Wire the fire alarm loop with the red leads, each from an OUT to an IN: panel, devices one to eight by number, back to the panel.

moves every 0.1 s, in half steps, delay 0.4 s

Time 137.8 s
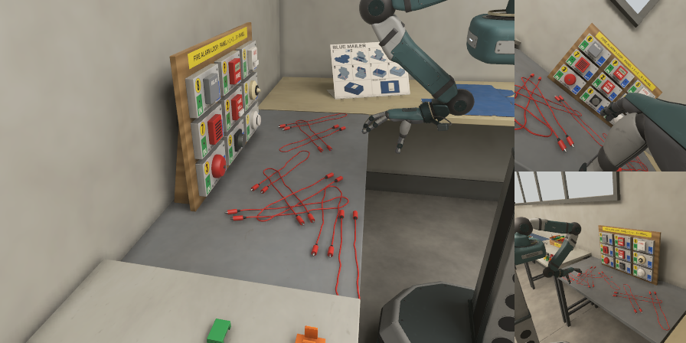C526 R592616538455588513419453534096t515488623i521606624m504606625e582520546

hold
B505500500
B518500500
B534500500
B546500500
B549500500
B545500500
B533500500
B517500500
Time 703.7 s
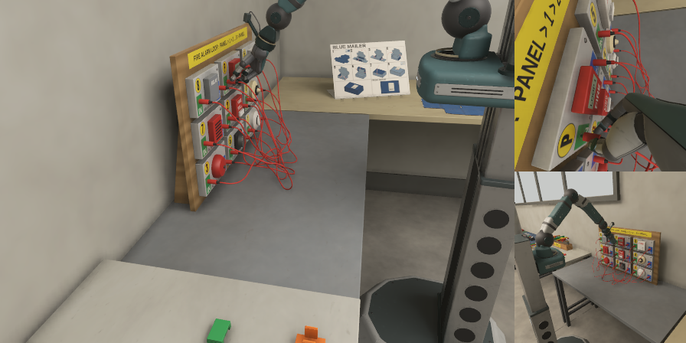C526 R479572570421553471526573563000t514538624i515561626m507545563e577466545

R494502500501500507500
hold
hold
hold
R496500501t504512496i502487496
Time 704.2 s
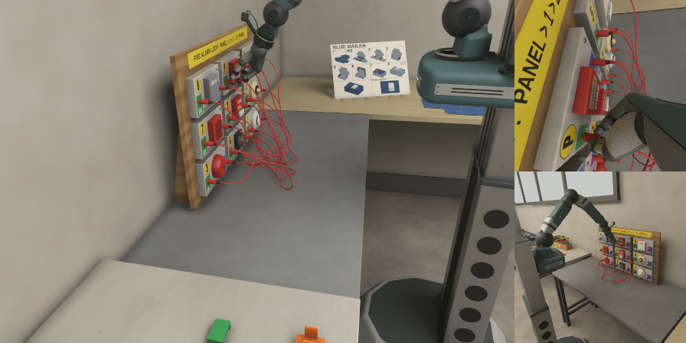C526 R479572570422555471530573561000t515537624i515560626m507545563e577466545

R497500500t502506498i501494498
Rt500499500i500501500
R497502500t500497500i500502500
R501506499501500504500t500496500i500504500
R510512496502500509500t500496500
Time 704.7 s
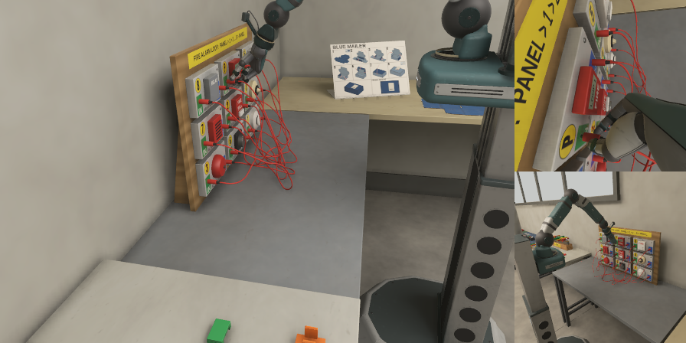C526 R479572570422555471529573561000t515537624i515560626m507545563e577466545

R517510495504502513500t500496500m500500502
R517506495504502516500i499500500
R513504496502502511500t501498501i500499500m500499507
R509502498501500507500m499499504
Rt500499500m499499507
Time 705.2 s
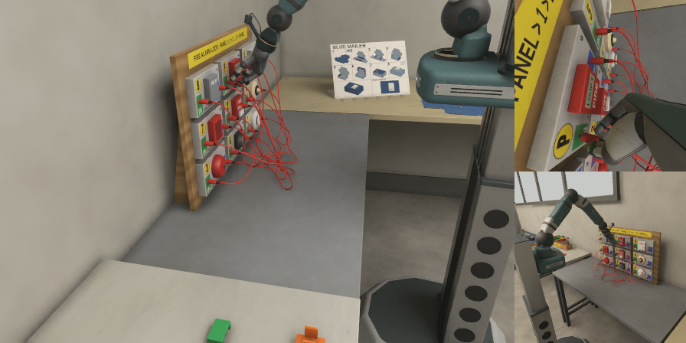C526 R480574570419552472526574562007t514533624i515565626m507545563e577465545

R500500500500500500500t500499500m499500505
Rm500500505
hold
hold
R500504497
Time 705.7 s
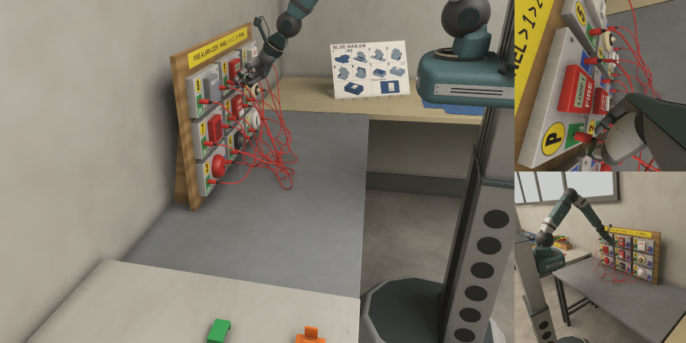C526 R482574569415546474521575563009t515530624i515565626m506543570e579464545

R499506496t500505500i500494500
R499504496
Rt500505500
Rt501504499i501495499
Rt500504500
R498494504t500504499i501495499
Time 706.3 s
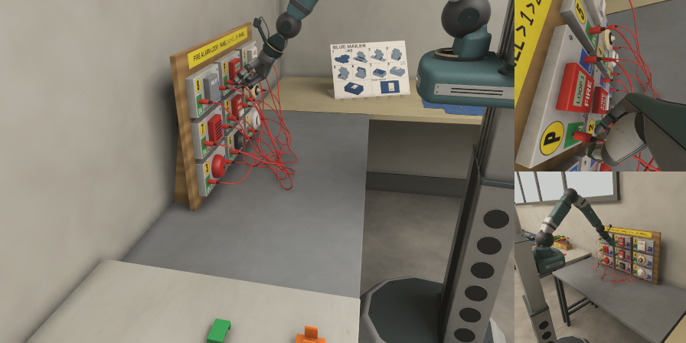C526 R482575569415546473521575563008t515530625i515563626m506543574e578465545

R497490506t501508497i502491497m500500497
R491490505t501507497i501492497
R486492505t502508497i501491496m500500497
R481496506t502509497i502490496m500500497
R478498506t502510497i502488496m500500497
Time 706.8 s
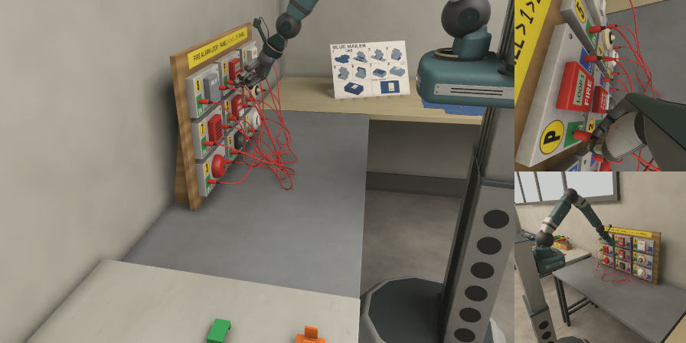C526 R482575569415546473521575563000t515536624i516557625m506543574e578465545

R474496505t503511496i502487495m500500497
R471494504t503512496i503486495m500500497
Rt502511496i502486495m500500497
Rt502506498i501492497m500500497
Rt502503499i501494498m500501499
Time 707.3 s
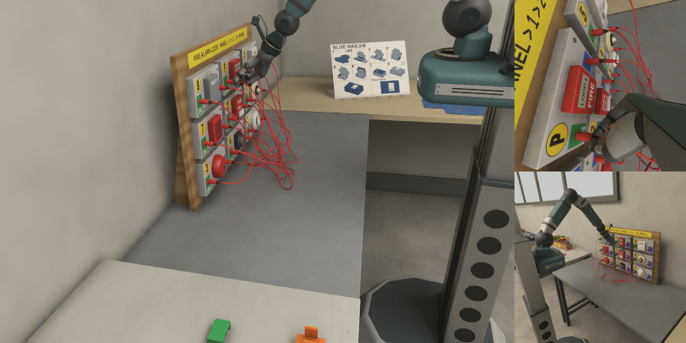C526 R481573570416547474522575563000t514538623i516556625m506543569e578465545

hold
R479496503m500500502
hold
hold
R486498502
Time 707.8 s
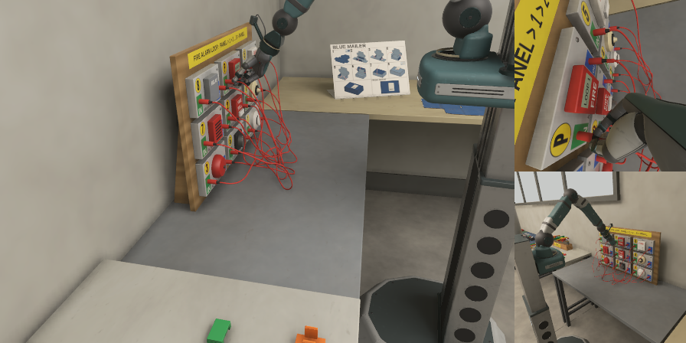C526 R480573570416547473522575563000t513538623i516557625m506544565e577465545

R493498501
R499500499m500500501
R503500497t502503500i501495499
Rt500501500i500499500
Rt499499500i500502500m500500499
Rt499497500i500504500m500500499
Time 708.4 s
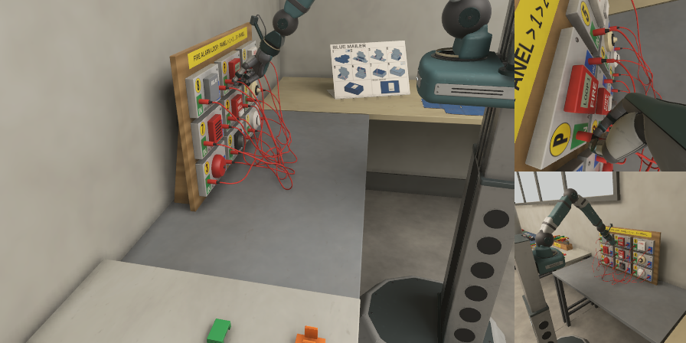C526 R480573570416547474521575563000t514538623i516557625m507544567e578465545

R500500500t499495500i499505500
Rt500494500i499507500m500500502
Rt501495500m500500505
Rm500500505
Rt501498500m500499504
Rt501498501m500500502
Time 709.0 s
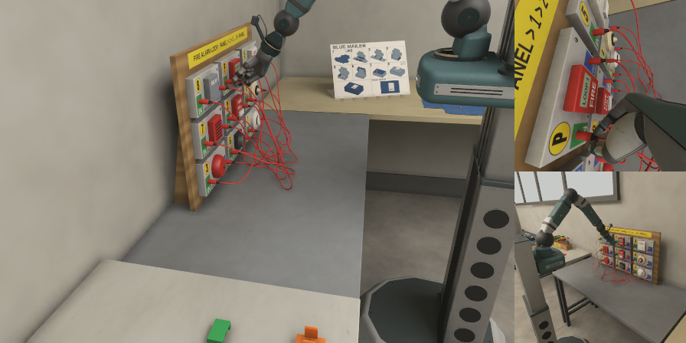C526 R481573569415546474521575563002t514534624i516560625m507544567e578465545

Rm500500502
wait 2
R518492502500502500500
R538484506500504500500
R555482501
R564484493500502500500
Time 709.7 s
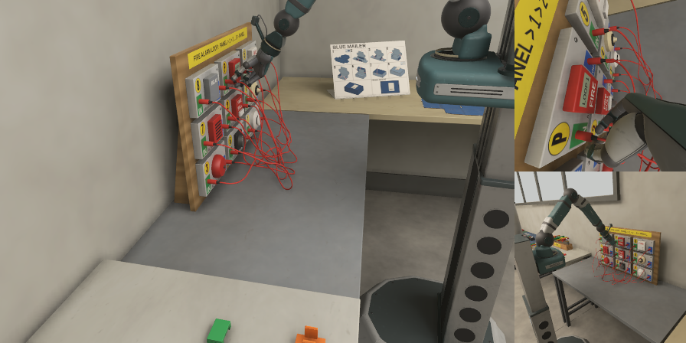C526 R481573569415546474521575563011t515528625i515565625m507543574e578465545

R577486486500502500500
R587488483t500498500i500502500
R595494489504498499500
R599502502509496498500t500495500i500505500
R601512516511496498500
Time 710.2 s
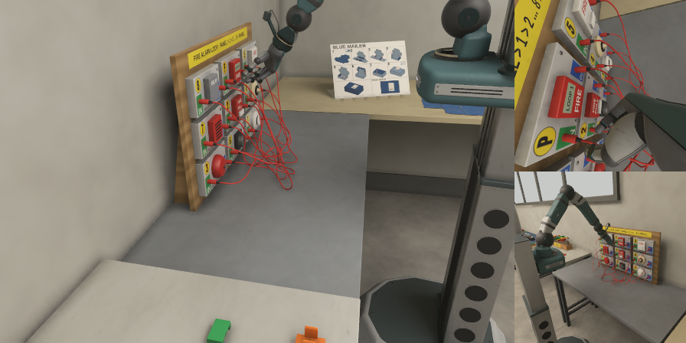C526 R490570570415546475522575563011t515528625i515565625m507543574e585458544

R601520527513496496500t500495500i500505500
R596532537516496494500t500495500i500505500
R586542543516498494500t500495500i500505500
R574558551517498492500t501494500i500505500
R567572555517498492500i500504500
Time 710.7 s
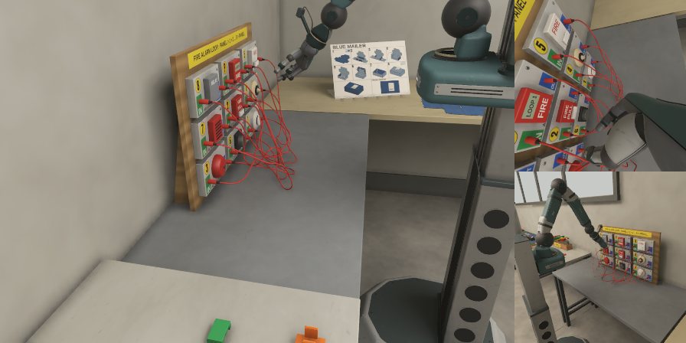C526 R518569569415548477522571567017t515524625i515570625m507543574e599450542

R567582555519498491500t500494500i500506500
R568588554517498489500
R568592554517498489500t500494500i500506500
R560588551517498489500
R537554534
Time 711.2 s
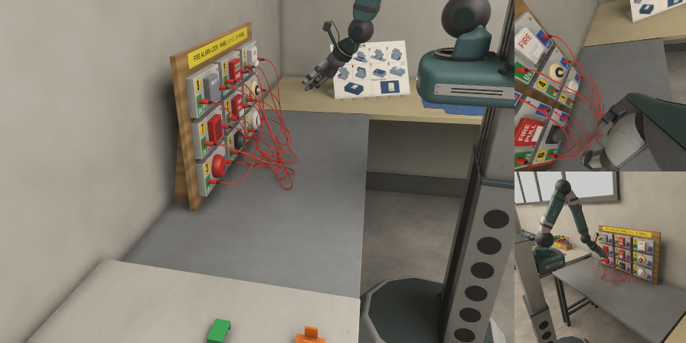C526 R540583580419556483523558578028t515517625i515577625m507543574e597454552

R515518513503500497500
R506500503501500499500
hold
hold
hold
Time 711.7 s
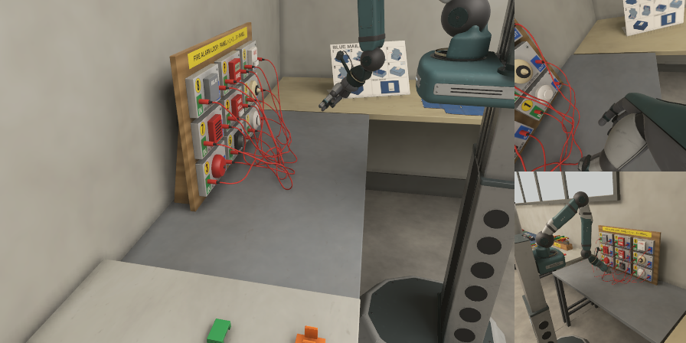C526 R555605592424565489526544586038t515510625i515584625m507543574e587472573

hold
hold
hold
hold
hold
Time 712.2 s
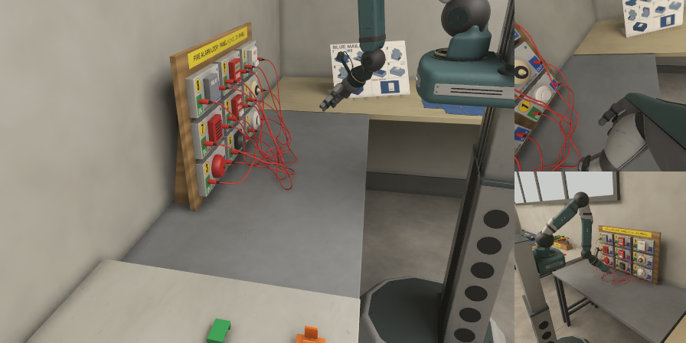C526 R556605593425565490526543586039t515510625i515584625m507543574e587472574

hold
hold
hold
hold
hold
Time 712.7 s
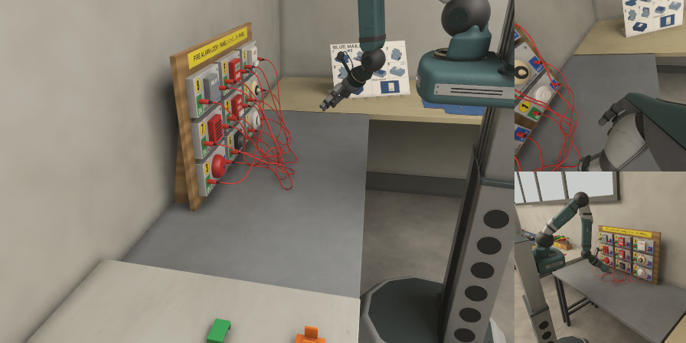C526 R556605593425565490526543586039t515510625i515584625m507543574e587472574

hold
hold
hold
hold
hold
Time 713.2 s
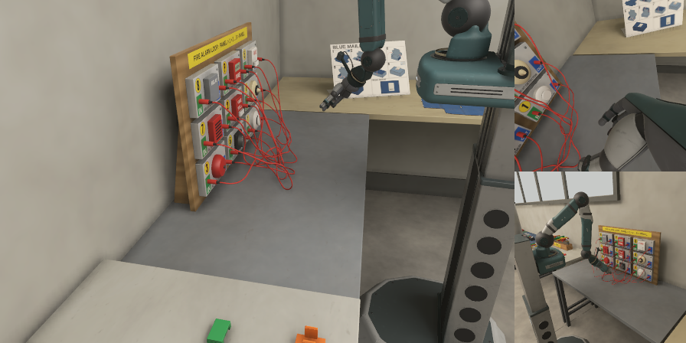C526 R556605593425565490526543586039t515510625i515584625m507543574e587472574

done
